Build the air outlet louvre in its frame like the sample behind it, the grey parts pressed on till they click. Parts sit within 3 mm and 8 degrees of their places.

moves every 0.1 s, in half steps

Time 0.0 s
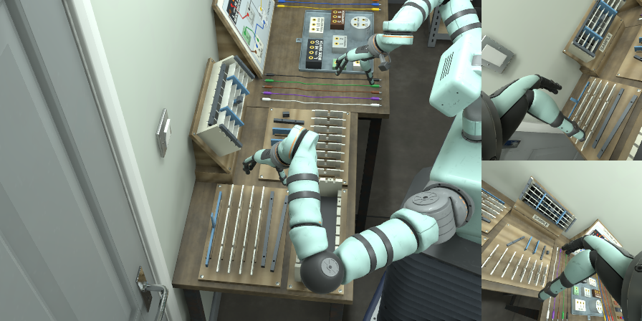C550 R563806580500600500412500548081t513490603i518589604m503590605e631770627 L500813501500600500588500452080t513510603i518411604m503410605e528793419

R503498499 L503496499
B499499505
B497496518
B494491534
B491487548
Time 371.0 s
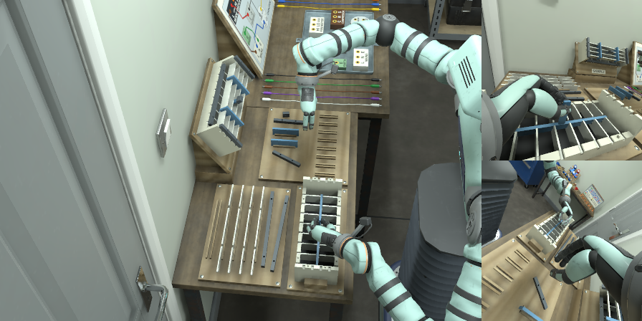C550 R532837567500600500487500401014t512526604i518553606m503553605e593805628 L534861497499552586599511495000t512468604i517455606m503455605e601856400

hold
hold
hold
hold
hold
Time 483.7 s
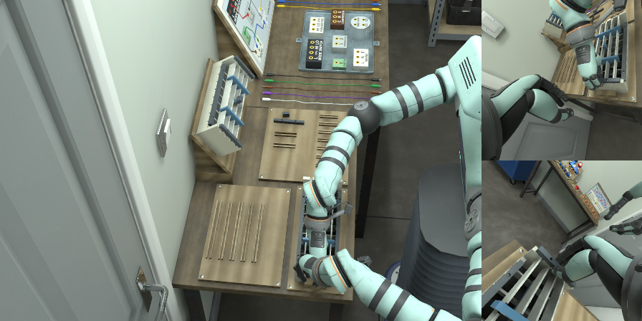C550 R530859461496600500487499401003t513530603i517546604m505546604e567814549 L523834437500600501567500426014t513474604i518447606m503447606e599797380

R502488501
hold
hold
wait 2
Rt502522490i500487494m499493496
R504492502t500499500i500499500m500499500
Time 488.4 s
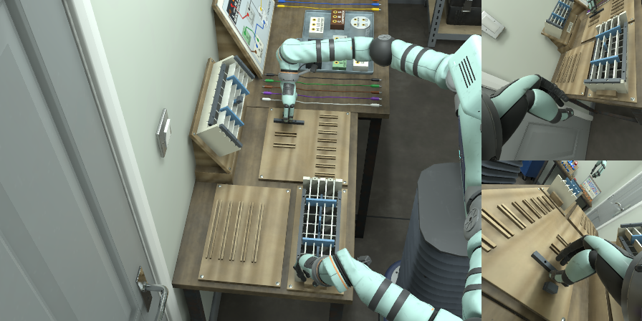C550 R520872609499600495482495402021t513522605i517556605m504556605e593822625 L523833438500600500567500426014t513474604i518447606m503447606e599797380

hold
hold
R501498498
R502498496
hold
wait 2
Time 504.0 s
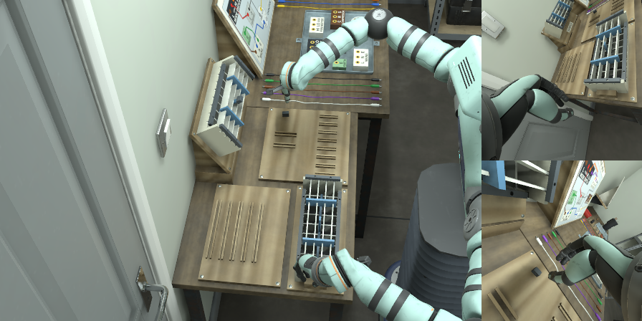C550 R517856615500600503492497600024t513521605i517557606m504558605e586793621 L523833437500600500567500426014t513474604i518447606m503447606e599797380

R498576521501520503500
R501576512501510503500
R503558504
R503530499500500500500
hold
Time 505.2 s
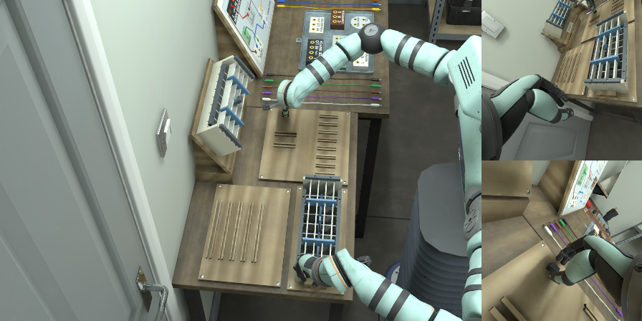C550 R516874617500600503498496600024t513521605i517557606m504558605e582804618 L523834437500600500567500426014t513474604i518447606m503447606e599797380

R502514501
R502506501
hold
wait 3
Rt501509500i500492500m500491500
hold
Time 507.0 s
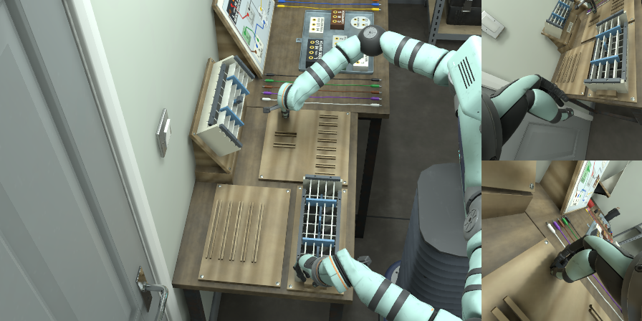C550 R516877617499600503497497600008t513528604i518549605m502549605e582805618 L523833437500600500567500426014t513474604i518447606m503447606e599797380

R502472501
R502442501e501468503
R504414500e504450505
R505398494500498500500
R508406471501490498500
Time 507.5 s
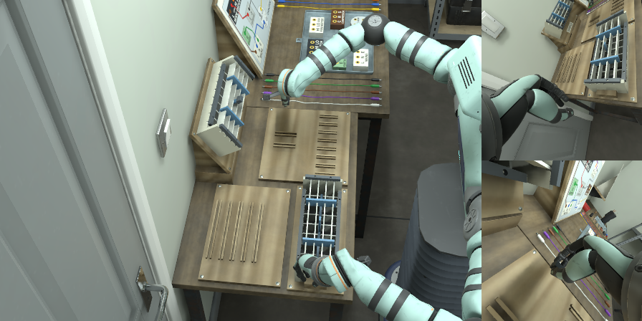C550 R516860616499600503497497600008t513529604i518549605m502549605e584795620 L523833438500600500567500426014t513474604i518447606m503447606e599797380

R512424443501480498500
R514454417500472500500
R517482401500468500500
R519494397500464500500
R520498396498464499500
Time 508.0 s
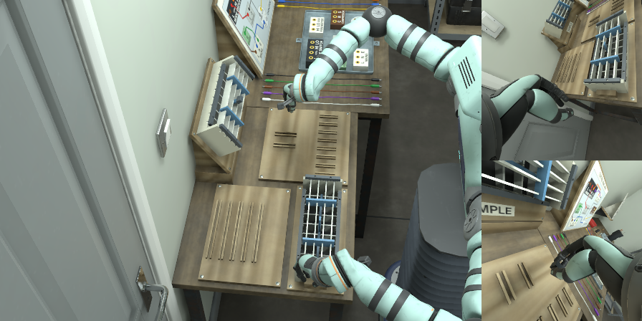C550 R520849593498600504470496595008t513529604i518549605m502549605e583788617 L523834437500600500567500426014t513474604i518447606m503447606e599797380

R518498395498464499500
R518498395498464499500
R520498396500464500500
R520498396500464500500
R519498397498464499500e470512453
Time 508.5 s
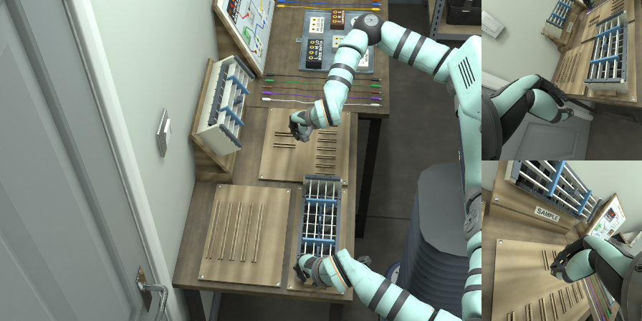C550 R524849563497600503439496579008t513529604i518549605m502549605e575787606 L523834437500600500567500426014t513474604i518447606m503447606e599797380

R519496397498464499500e471516451
R519496397498466499500e473514448
R519496397498466499500
R519498397500464500500
R519498397499464502500
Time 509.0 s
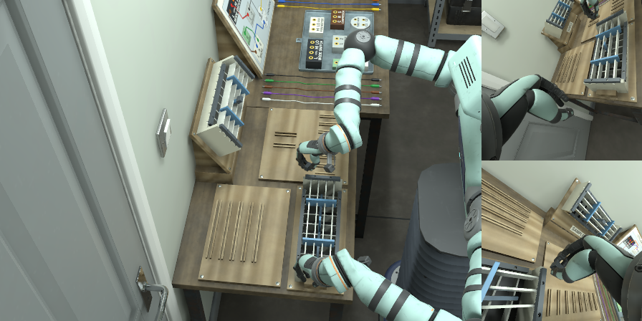C550 R529849534497600503416496554008t513529604i518549605m502549605e568789591 L523834437500600500567500426014t513474604i518447606m503447606e599797380

R519496397497464501500
R519498397498464499500
R519498397498464499500e487532439
R519500402497464501500
R514510424499472502500
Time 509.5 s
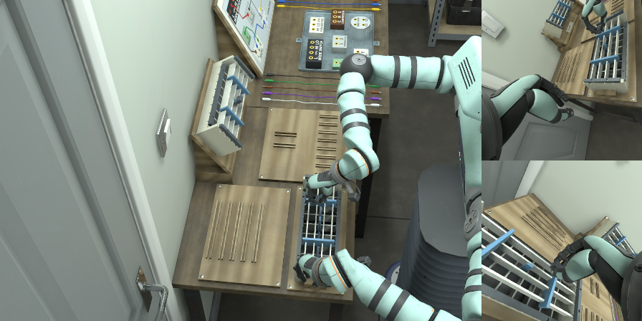C550 R533850505497600501403497522008t513529604i518549605m502549605e564795573 L523834437500600500567500426014t513474604i518447606m503447606e599797380

R511516449499482502500
R506512476
R503504495498498499500
R503498504
hold
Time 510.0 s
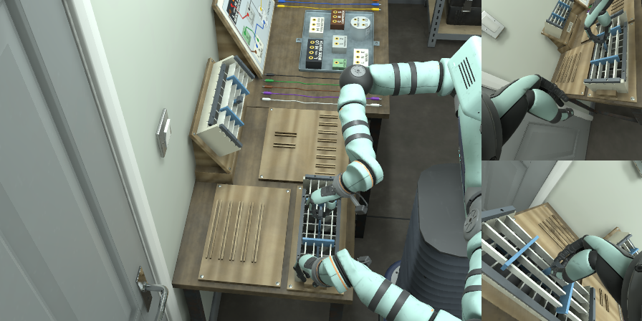C550 R534853497497600501401497514008t513529604i518549605m502549605e563798568 L523834437500600500567500426014t513474604i518447606m503447606e599797380

R501498503
R501504503498498499500
R501510503499496497500
R501510503
R502506501501500498500
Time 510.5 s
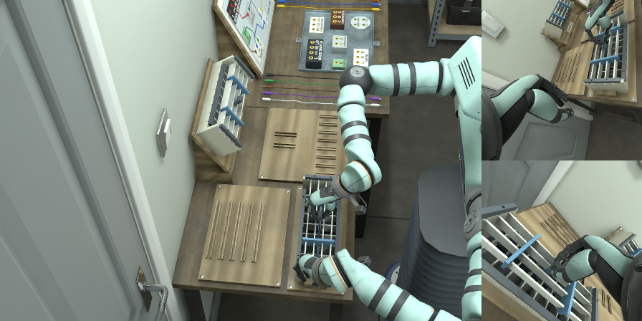C550 R534855498498600500401498513008t513529604i518549605m502549605e563800569 L523834437500600501567500426014t513474604i518447606m503447606e599797380

R504502502
R504502502
hold
R501502503
R501502503
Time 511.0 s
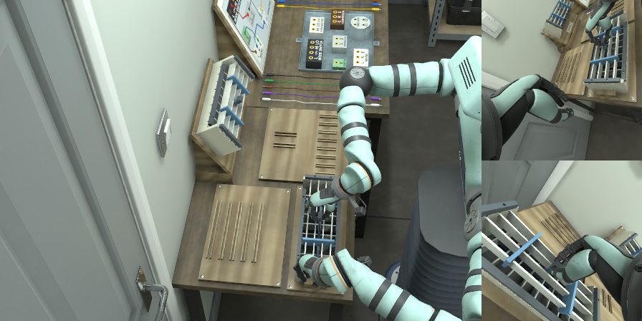C550 R534856498499600501401499513007t513529604i518549605m502549605e563801569 L523834437500600501567500426014t513474604i518447606m503447606e599797380

R502500501
R504498502
hold
hold
hold
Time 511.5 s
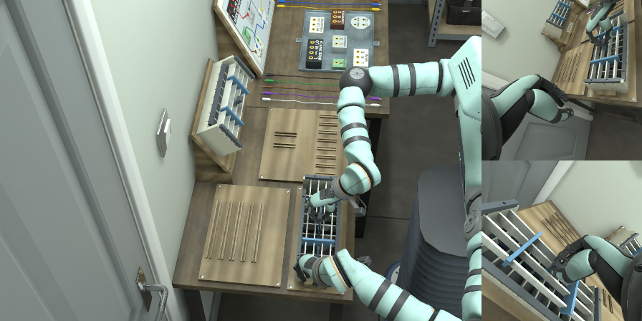C550 R534856498499600501401498513007t513529604i518549605m502549605e563801569 L523834437500600501567500426014t513474604i518447606m503447606e599797380

R502498501t501514495i499491497m501495498
Rt504529486i498481491m502489495
Rt506540475i498473485m502485492
Ri498474485
R504500502t506539474m500484491
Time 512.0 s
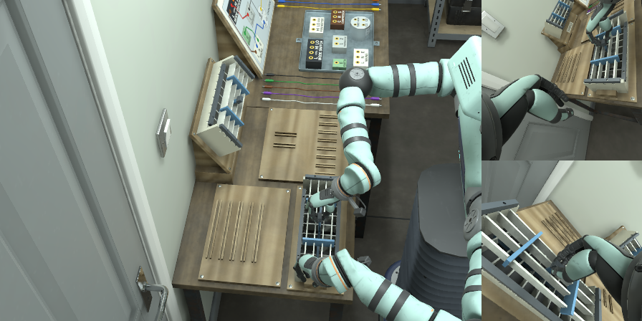C550 R534857498499600501401498513005t512530604i518548605m503549605e563801569 L523834437500600501567500426014t513474604i518447606m503447606e599797380

R502508501
R502512501
R504516502
R503518504
R501516503
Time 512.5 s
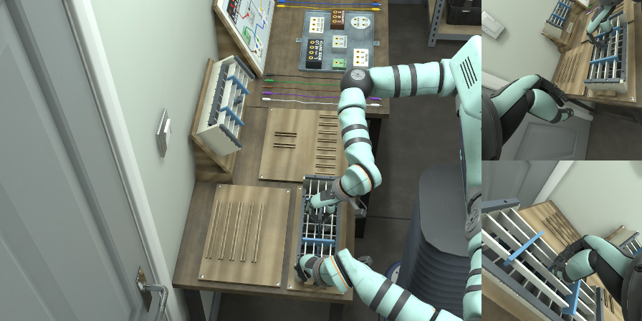C550 R534858498498600501401498513005t512531603i518548605m507549605e563802569 L524833437500600500567500426014t513474604i518447606m503447606e599797380

R501510503
R501500503
R501496503
R504496502
hold
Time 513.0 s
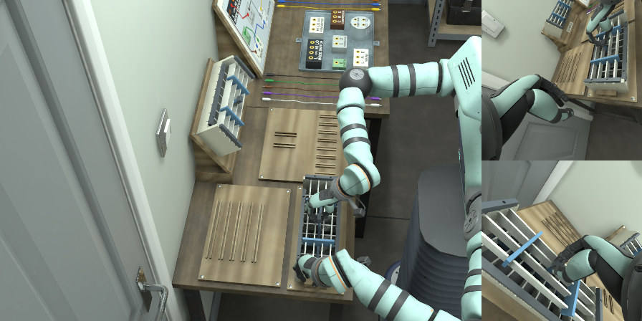C550 R534857498498600501401498513005t512530603i518548605m507549605e563802569 L523834437500600501567500426014t513474604i518447606m503447606e599797380

hold
hold
hold
hold
Rt503522490i499486494m498492496 Lt500506500i500495500m500494500
Rt501500500i500499500m500499500 Lt500511500i500489500m500489500
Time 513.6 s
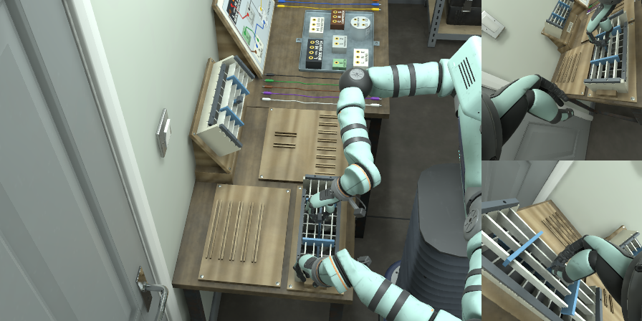C550 R534857498498600501401498513006t512530604i517548605m507549605e563802569 L523833437500600501567500426018t513476604i518445606m503445606e599797380

Rt500499500i500501500m500501500 Lt500516500i500484500m500484500
Rt500499500i500502500m501502500 Lt500518500i500482500m500482500
Rt500499500i500502500m501502500 Lt500514500i500487500
Ri500503500m501503500
Rt500491500i500509500m500508500
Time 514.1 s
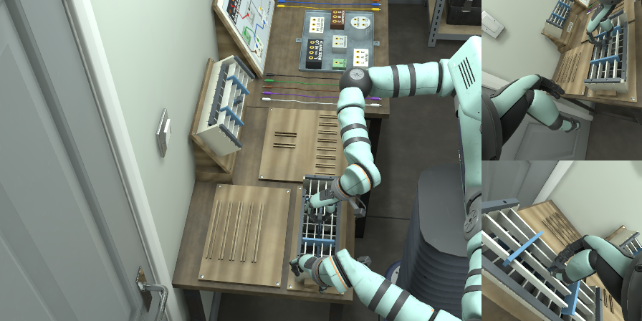C550 R534857498499600501401498513012t512527604i518551605m508553605e563802569 L523834437500600501567500426058t513496604i518425606m503425606e599797380

Rt500486500i500514500m499513500
Rt500482500i500518500m498516500
Rt500482500i500519500m498517500
Ri500513500m499512500
Rm498507500
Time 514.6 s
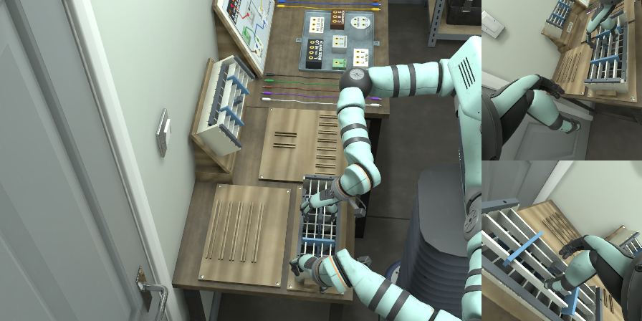C550 R534857498499600501401498513056t512505604i518574605m506574605e563802569 L523834437500600501567500426059t513497604i518425606m503425606e599797380

Rm498503500
hold
hold
hold
hold
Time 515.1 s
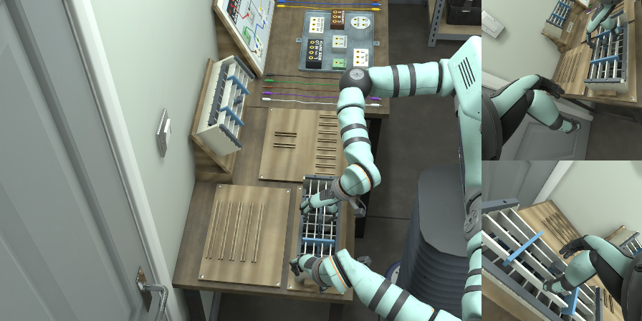C550 R534857498499600501401498513060t512503604i518575605m504575605e563802569 L523834437500600501567500426059t513497604i518425606m503425606e599797380

hold
hold
hold
hold
R502496501
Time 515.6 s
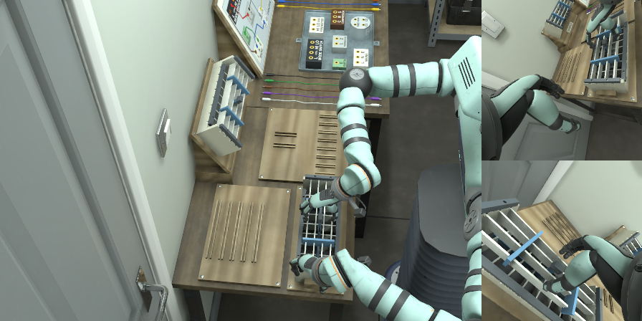C550 R534857498499600501401498513060t512503604i518575605m504575605e563802569 L523834437500600501567500426059t513497604i518425606m503425606e599797380

R502494501
R502490501
R503484504
R503478504
R503470508500496500500
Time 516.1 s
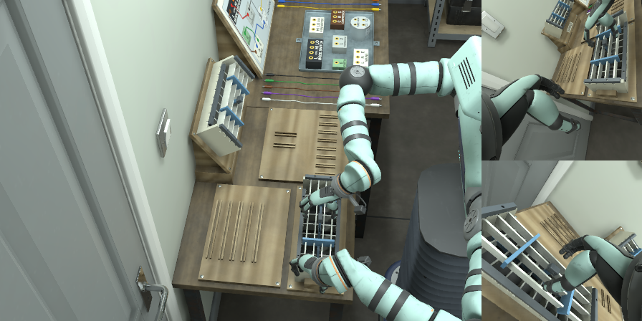C550 R534854498498600501401498512060t512503604i518575605m504575605e563800569 L523834437500600501567500426059t513497604i518425606m503425606e599797380

R502466514500490500500
R500468530499482502500
R500472543500474500500
R500480552501468498500
R499486554500466500500
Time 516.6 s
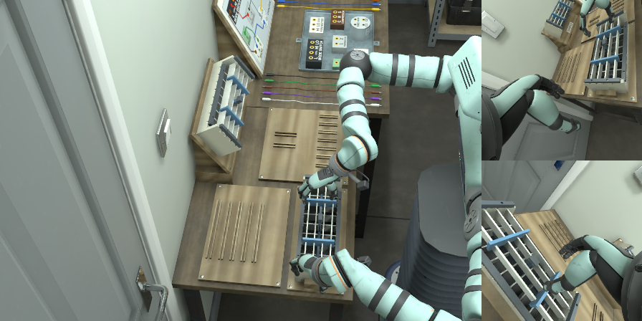C550 R534847508498600500401498489060t512503604i518575605m504575605e565799583 L523834437500600501567500426059t513497604i518425606m503425606e599797380

R499488554500466500500
R499488554501466498500
R500488552501466498500
R502490553500468500500
R499490554500468500500
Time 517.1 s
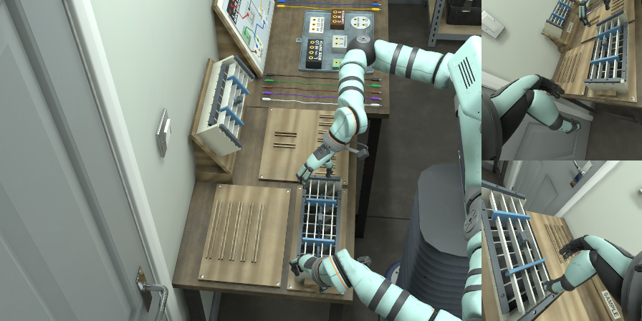C550 R533845522499600500409499458060t512503604i518575605m504575605e572803603 L523834437500600501567500426059t513497604i518425606m503425606e599797380

R499490554500466500500
R499488554500466500500
R499488554501466498500
R499488554501466498500
R500490552500466500500
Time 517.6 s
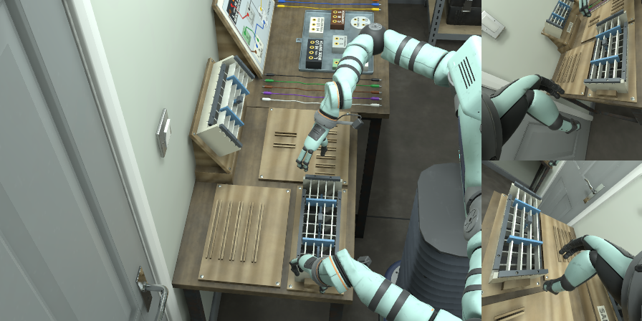C550 R533842537499600500427499431060t512503604i518575605m504575605e582805618 L523834437500600501567500426059t513497604i518425606m503425606e599797380

R500490552500466500500
R499490554500466500500
R499490554500466500500
R499488554501466498500
R499488554501466498500
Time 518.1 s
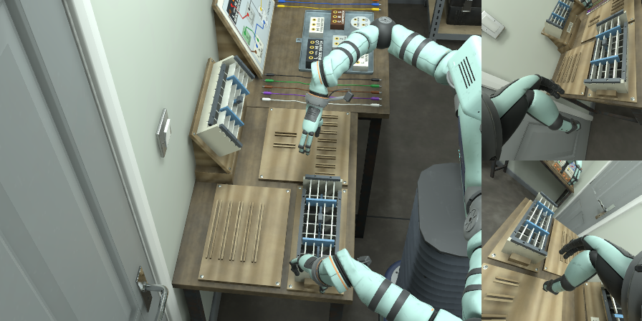C550 R532840552500600499453499412060t512503604i518575605m504575605e590806626 L523833437500600501567500426059t513497604i518425606m503425606e599797380

R500490552502466501500
R498490551502466501500
R500490552500466500500
R501490546500470500500
R500492534500478500500
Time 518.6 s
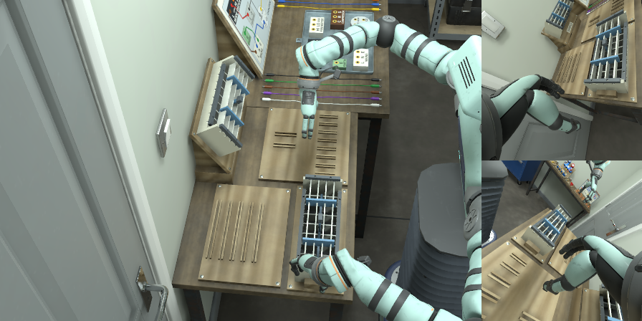C550 R532838565500600499482499402060t512503604i518575605m504575605e593806628 L523833438500600500567500426059t513497604i518425606m503425606e599797380

R501496521503486499500
R502498510
hold
R502496501500500500500
hold
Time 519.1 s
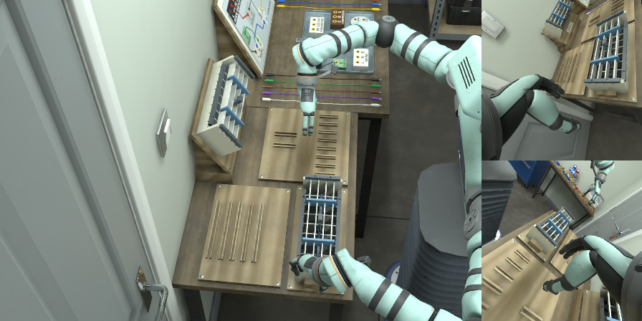C550 R531837567500600500486500401060t512503604i518575605m504575605e593806628 L523833437500600500567500426059t513497604i518425606m503425606e599797380

hold
hold
R503498499
L504498502
R503498499
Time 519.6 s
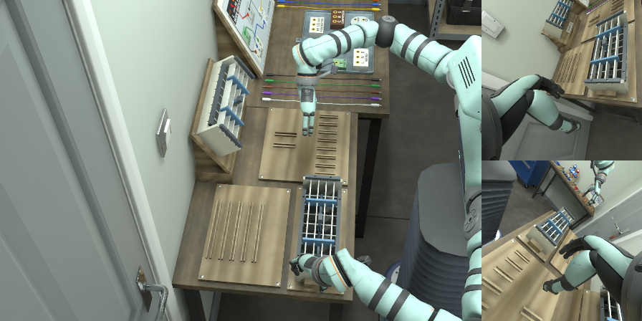C550 R531837567500600500486500401060t512503604i518575605m504575605e593806628 L523834438500600500567500426059t513497604i518425606m503425606e599797380

hold
hold
hold
hold
hold
